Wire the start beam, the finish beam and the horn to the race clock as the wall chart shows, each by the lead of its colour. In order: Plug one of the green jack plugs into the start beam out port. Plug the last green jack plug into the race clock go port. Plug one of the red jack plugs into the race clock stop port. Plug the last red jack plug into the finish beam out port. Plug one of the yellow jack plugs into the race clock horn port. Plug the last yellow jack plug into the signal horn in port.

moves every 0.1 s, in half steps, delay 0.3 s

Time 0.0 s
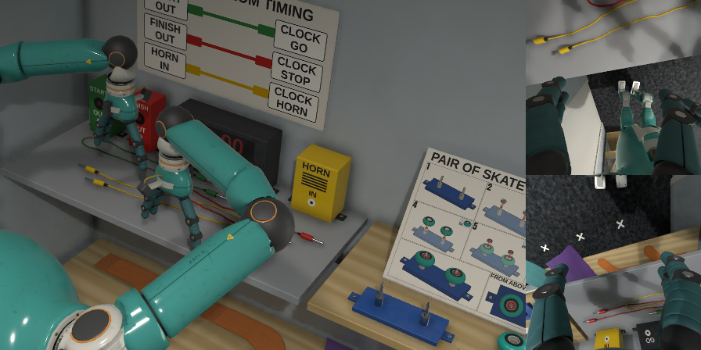C532 R469732565500600500427500568126t500425646i512574647m488574647e513686506 L434720615499600500573500431126t500575645i512426647m488426647e362677611

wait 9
R502500497 L502500497498500499500t500499500i500501500m500501500
R510500483500496500500 L507498481490504497500t500491500i500509500m500509500
R524498463500494500500 L515496460480510490500t500488500i500512500m500512500
R543496435500488500500 L529492424462516482500t500489500i500511500m500511500
R558496414500484500500 L538486392446522477500t500492500i500511500m500511500
R564496403500482500500e548506396 L542470378436522471500t500493500i500511500m500511500e502516508
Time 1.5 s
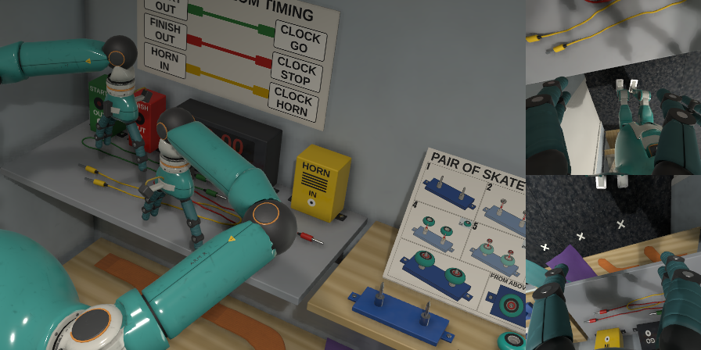C532 R470732562501600500425500567126t500425646i512574647m488574647e514686504 L435720612501600494571495430121t500570646i512432647m488432647e362677611

R566496400499482502500e541506387 L541454376431520468500t500494500i500511500m500511500e499518509
R564496401497482501500e533510385 L534436383429514467500t500494500i500511500m500511500e498524511
R565496399498482499500e522512381 L533424394426508468500t500494499i500511496m500511496e497528512
R565496399498482499500e512514377 L533410413424500471500t500493499i500511492m500511492e496528511
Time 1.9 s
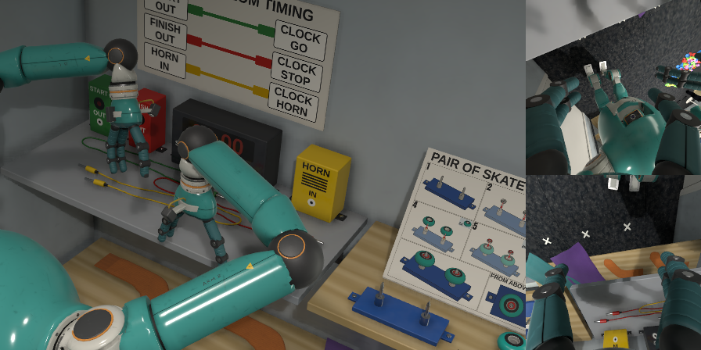C532 R484731541500600501417499556126t500425646i512574647m488574647e526688480 L445713585517584449554449433093t500557646i512447647m488447647e362681613

R565496402499482502500e502514375 L534400432423492473500t500492500i500513486m500513486e493530512
R565496402499482502500e489512373 L534396458424484476500t500491497i500512487m500512487e488532512
R565496402498482499500e476510376 L538398483425478481500t500490494i500511492m500511492e488532512
R564496401498482499500 L542404508426472488500t500491490i500503497m500503497e489532510
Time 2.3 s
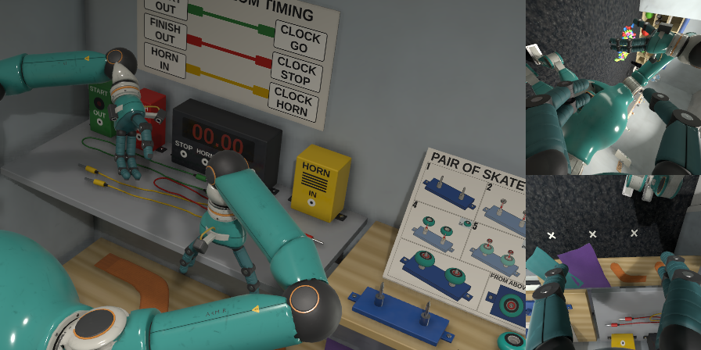C532 R497731522500600501411500546126t500425646i512574647m488574647e529690460 L452696566529547417539415465073t500551645i512461641m488461641e362685615

R564496401498482499500 L545414529427468494500t500488487i500504499m500504499e489534510
R565496402498482499500 L550432553427462501500t500490490e485538510
R565496402498482499500 L553454571429460509500t500492494e486534508
R565496402500482500500 L554480585434458517500t500499502i500502499m500502499
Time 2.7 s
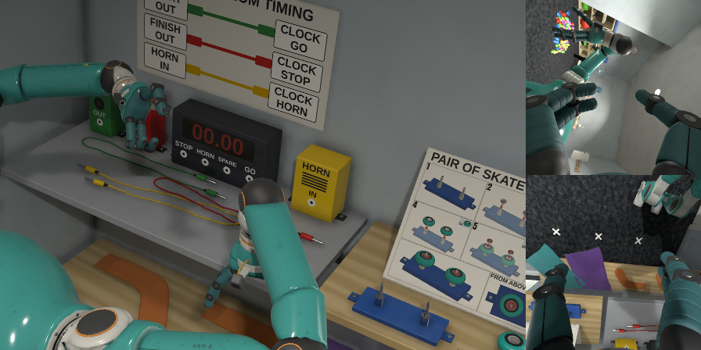C532 R511730500500600501406500533126t500425646i512574647m488574647e524693432 L461674564548495413529407522049t500538638i512472631m488472631e360692617

R561496406500482500500 L553506592438456526500t500498503i500507498m500507498
R547498428498486499500 L548536591442460535500t500501499i500499500m500499500
R531498451498490499500 L546562588445462542500t500500498i500498501m500498501
R516498477 L538596569451468552500t500498497
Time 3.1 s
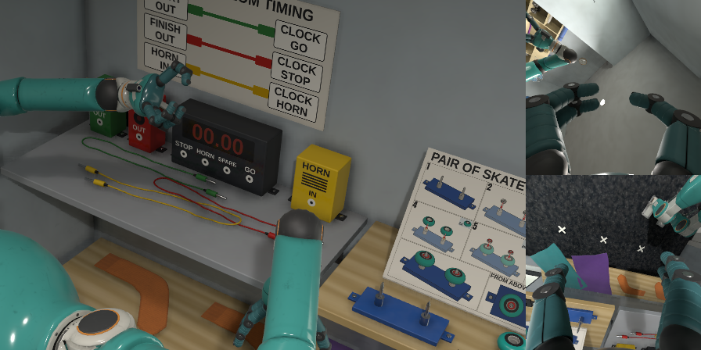C532 R525729478499600501402499520126t500425646i512574647m488574647e512694410 L473665580573463442522433571038t500530631i512475630m488475630e358699619

L528622547460478560500t500498499
L515634518474486564500e488514500
L505638491488496567500t500499500e494484499
Re502502501 L495628465508508570500e508474498
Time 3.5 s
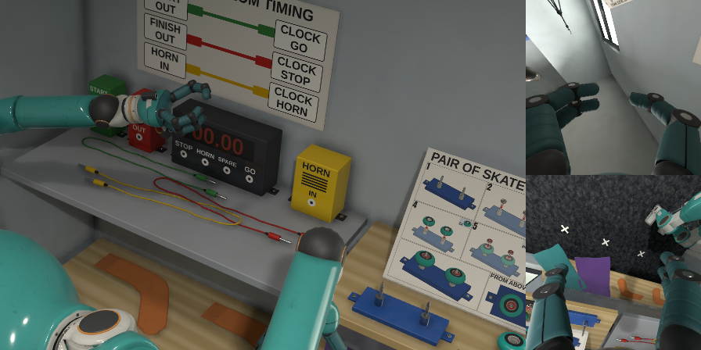C532 R531728469499600500401499514126t500425646i512574647m488574647e505694403 L482682597595478477517472594037t500529630i512474631m488474631e355711621

L488602449525518568500
L489552452538528562500
L489502463545534557500
L470506487544532559500
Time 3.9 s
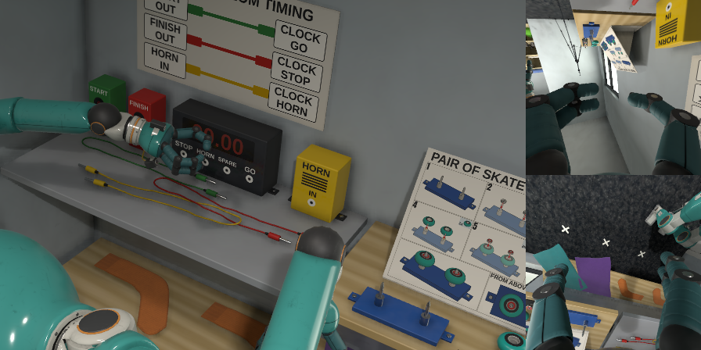C532 R531729469500600500401500514126t500425646i512574647m488574647e505694403 L483711594594525478527485595036t500527629i512474631m488474631e355710621

L449536512541524564500e549456492
L428574532537516566500e528464491
L414596540535512567500
L403596542528510566500
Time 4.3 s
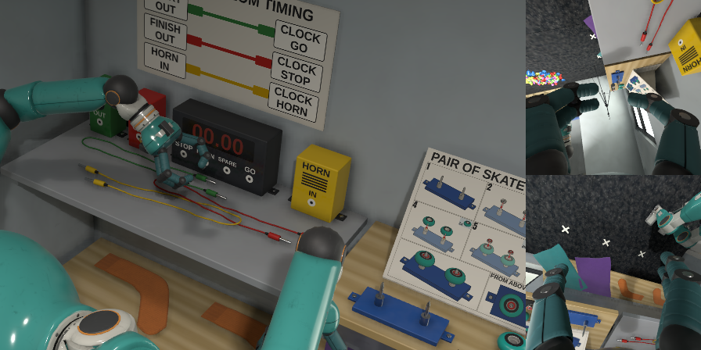C532 R531728469500600500401500514126t500425646i512574647m488574647e505695404 L477717588567569474556475579036t500527629i512474631m488474631e368702621

L404580541524508561500
L422554530518508548500e502486497
L448530518513506533500
L474512508507504516500
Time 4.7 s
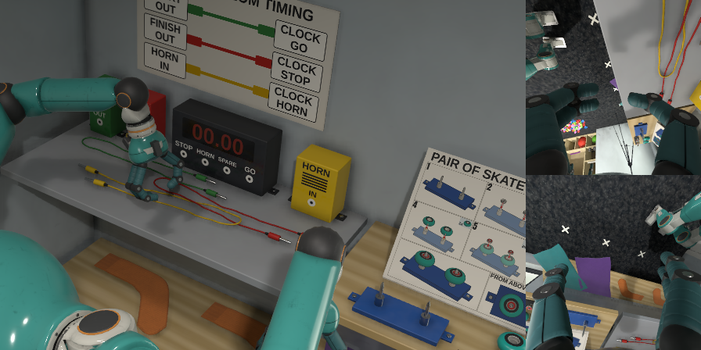C532 R531728469500600500401500514126t500425646i512574647m488574647e505695404 L457736597524596488573490568036t500527629i512474631m488474631e372698620

hold
hold
hold
hold
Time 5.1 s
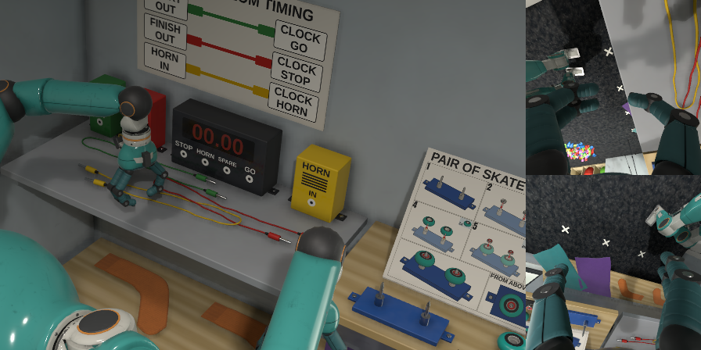C532 R531728469500600500401500514126t500425646i512574647m488574647e505694404 L447742600504600495577500564036t500527629i512474631m488474631e372696619

B506497503
B516492509
B527486516
B538481522
B546478527
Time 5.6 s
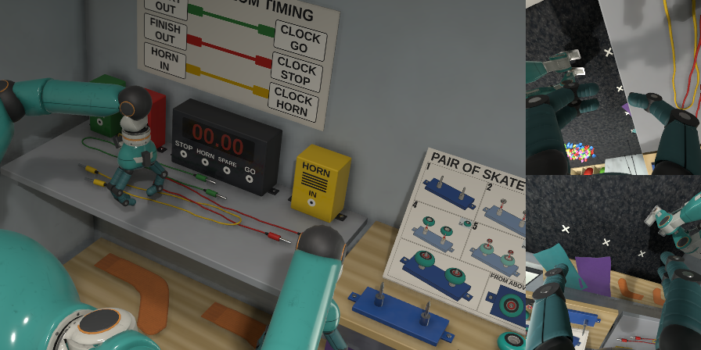C532 R533728472500600500401500513126t500425646i512574647m488574647e509694406 L447742601505600496576499565036t500527629i512474631m488474631e374696620

B553475530
B556473532
B557472533
B556473533
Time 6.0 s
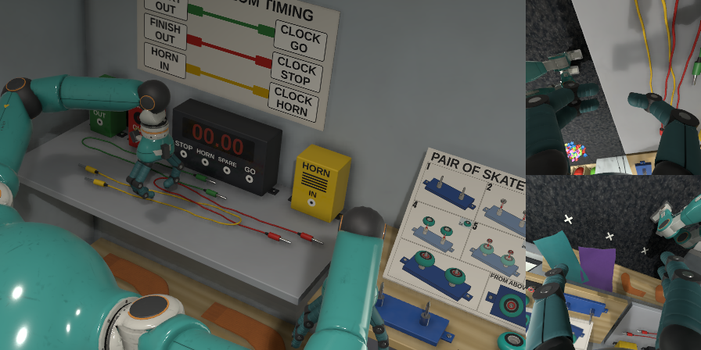C532 R551728487500600500400500507126t500425646i512574647m488574647e527694417 L457742611505600496572499570036t500527629i512474631m488474631e380696624

B553475531
B547477527
B540481523
B530485517
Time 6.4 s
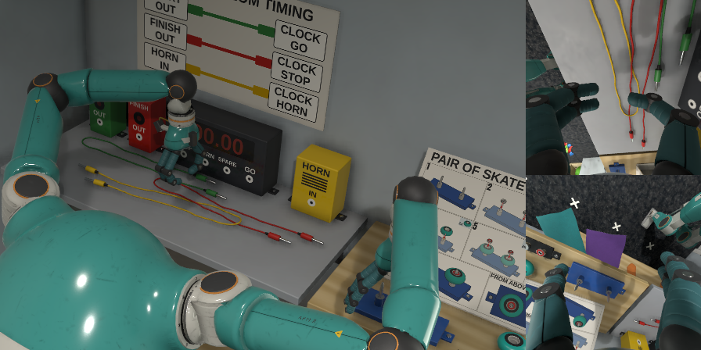C532 R576729513500600500400500497126t500425646i512574647m488574647e558694441 L470742627505600496564500577036t500527629i512474631m488474631e392696632

B519490511
B508496505
hold
hold
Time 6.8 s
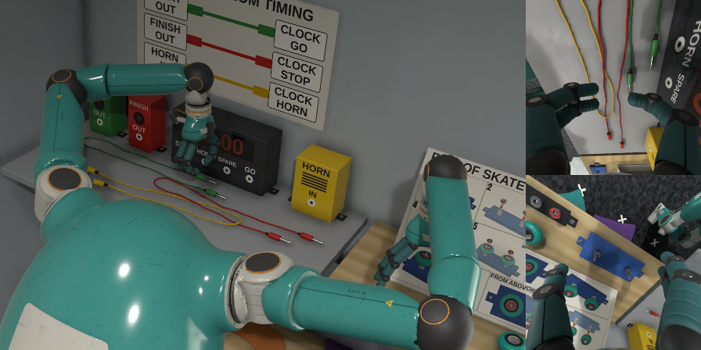C532 R591729533499600499400499490126t500425646i512574647m488574647e581694462 L478742639505600496559500581036t500527629i512474631m488474631e401696640

hold
hold
hold
hold
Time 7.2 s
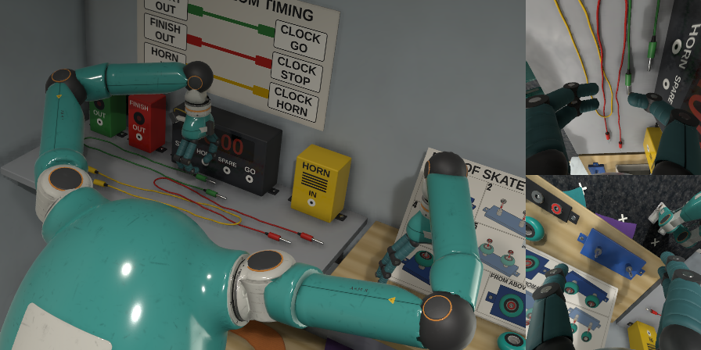C532 R590728532500600500400500490126t500425646i512574647m488574647e581694463 L477742639505600497559500581036t500527629i512474631m488474631e401696640

hold
L509524508500496500500i500501500m500501500
L519552516500492500500t500495498i500504498m500504498
L525572520499490502500t500497500i500503500m500503500
L527578521500490500500t500495499i500504499m500504499
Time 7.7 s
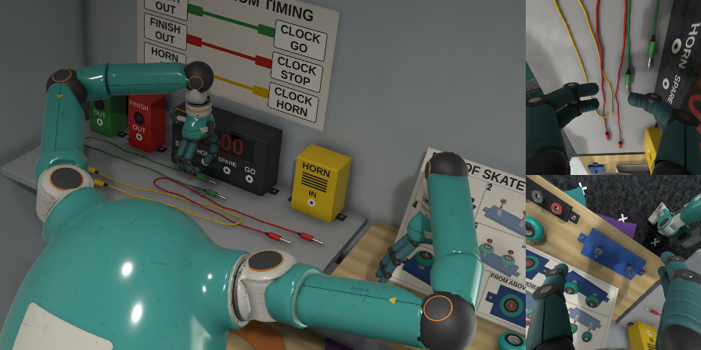C532 R590728533500600500400500490126t500425646i512574647m488574647e581694463 L477742639505600497559500581036t500527629i512474631m488474631e401696640

L519578516500492500500t500490496i500509497m500509497
L509568508t500500499i500501500m500501500e504524505
L503548502501498498500t500496499i500505499m500505499
L500528500t500505503i500496502m500496502
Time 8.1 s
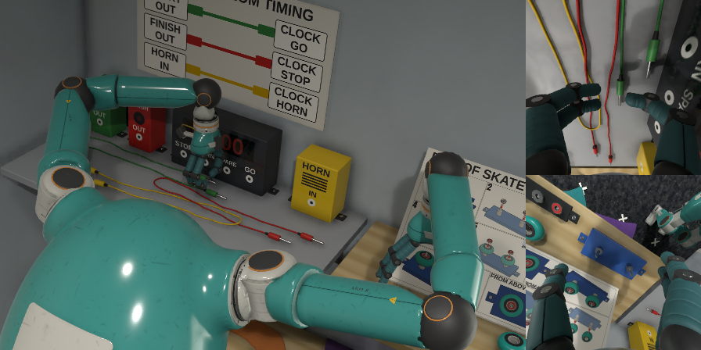C532 R591728533500600500400500490126t500425646i512574647m488574647e581694463 L482756643505600496553500585029t500524629i512477630m488477630e405703642

Li500496504
Li500494506m500494504
Li500494506
Li500494507m500494505
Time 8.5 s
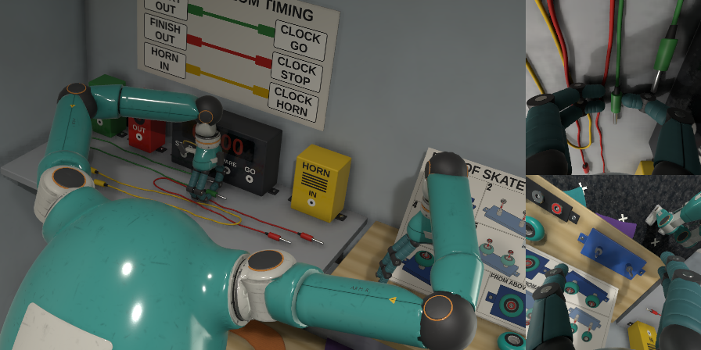C532 R590728532500600500400500490126t500425646i512574647m488574647e581694463 L483765644505600497551500586020t500520628i512482626m488482627e406706643

Li500493507m500494505
L500512500t500501501i500493507m500493505
L500506500i500492507m500493505
Li500492507m500493505
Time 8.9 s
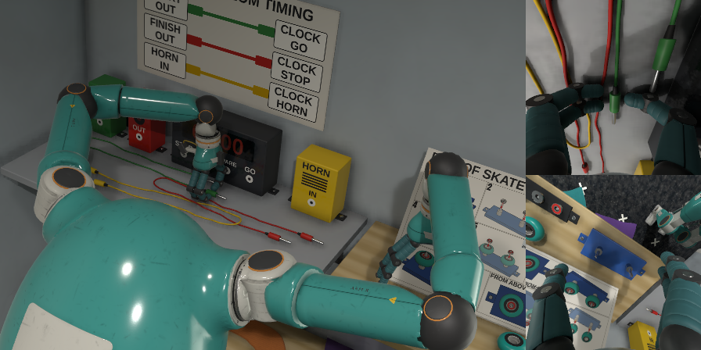C532 R590728532500600500400500490126t500425646i512574647m488574647e581694463 L483765644506600497551500586026t500523629i512480628m488480629e406706643

Li500492507m500493504
L498510496
Li500492506
Lt500496500i500498505m500500502
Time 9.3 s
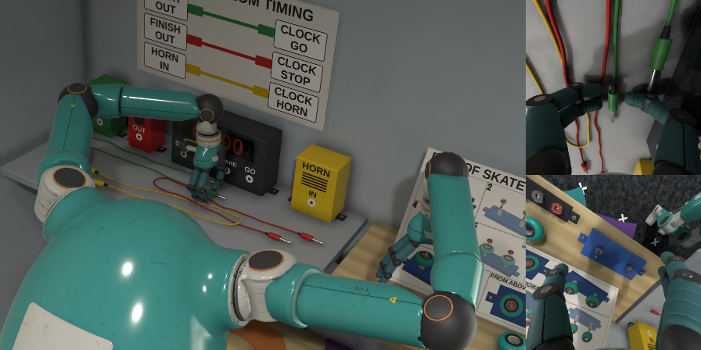C532 R591728533500600500400500490126t500425646i512574647m488574647e581694463 L483764644505600497551500586027t500523630i512479630m488479631e406706643

Lt500494500i500504502m500505500
Li500505500m500506499
Lt500496499i500505500m500506499
Lt500497500i500499501m500505500
